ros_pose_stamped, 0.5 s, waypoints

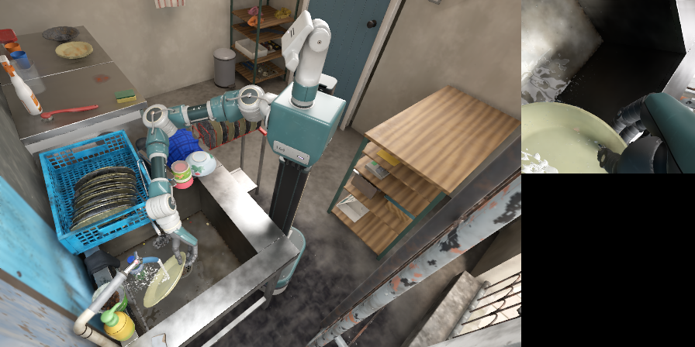R 525 -161 322, 69 23 -69, -67 57 -47, 0, tips 16 50 121, 21 65 124, 4 60 124, -12 56 120, -28 62 109. Base. Camera 771 194 1251, -61 -26 -75, -48 87 9
pose: {position: {x: 0.5249, y: -0.1608, z: 0.3216}, orientation: {x: -0.455, y: 0.799, z: -0.077, w: 0.386}}
gripper: {position: 0.0000}
thumb: {thumb_x: 0.0161, thumb_y: 0.0503, thumb_z: 0.1211}
index: {index_x: 0.0210, index_y: 0.0647, index_z: 0.1245}
middle: {middle_x: 0.0040, middle_y: 0.0602, middle_z: 0.1241}
ring: {ring_x: -0.0121, ring_y: 0.0563, ring_z: 0.1199}
little: {little_x: -0.0279, little_y: 0.0619, little_z: 0.1089}
base: {forward: 0.0000, left: 0.0000, turn_left: 0.000}

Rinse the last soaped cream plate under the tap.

pose: {position: {x: 0.5036, y: -0.1651, z: 0.3304}, orientation: {x: -0.455, y: 0.798, z: -0.078, w: 0.387}}
thumb: {thumb_x: 0.0163, thumb_y: 0.0683, thumb_z: 0.1111}
index: {index_x: 0.0205, index_y: 0.0498, index_z: 0.1195}
middle: {middle_x: 0.0044, middle_y: 0.0540, middle_z: 0.1214}
ring: {ring_x: -0.0121, ring_y: 0.0561, ring_z: 0.1198}
little: {little_x: -0.0278, little_y: 0.0628, little_z: 0.1089}
base: {forward: 0.0001, left: 0.0001, turn_left: 0.001}
